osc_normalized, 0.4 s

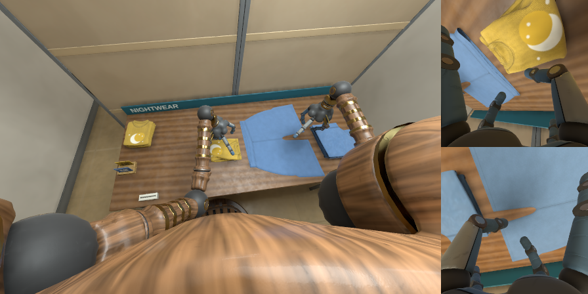R 547 -657 188, 0 0 -100, 87 50 0, 45, tips 0 -33 179, 146 0 157, 0 32 179, -146 0 158. L 593 -128 136, 6 -39 -92, -15 90 -40, 66, tips 0 43 179, 146 0 157, 0 -43 179, -145 0 157. Base. Camera 98 -16 969, 44 -7 -89, -16 -99 0

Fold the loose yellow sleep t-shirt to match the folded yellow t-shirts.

[0.000, 0.000, 0.000, 0.000, 0.000, 0.000, 0.53, 0.000, 0.000, 0.000, 0.000, 0.000, 0.000, 0.000, 0.000, 0.000, 0.000, 0.000, 0.000, -0.135, 0.435, 0.031, 0.038, 0.001, -0.220, 0.29, 0.000, 0.006, 0.000, 0.000, 0.000, 0.000, 0.000, -0.007, 0.000, 0.000, 0.000, 0.000, 0.000, 0.000, 0.000]
